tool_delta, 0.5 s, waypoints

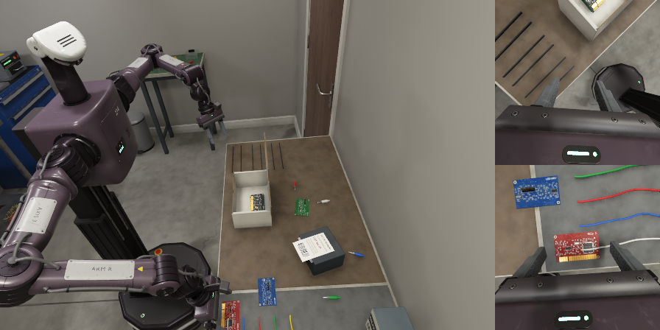R -145 885 359, 41 91 0, 0 0 -100, 108. L -196 741 1041, 25 93 -28, -75 0 -66, 60. Base. Camera 929, -6 66 75, 100 9 0

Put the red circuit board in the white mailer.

R500497533500500500500 L500500500500500500500 B500500500
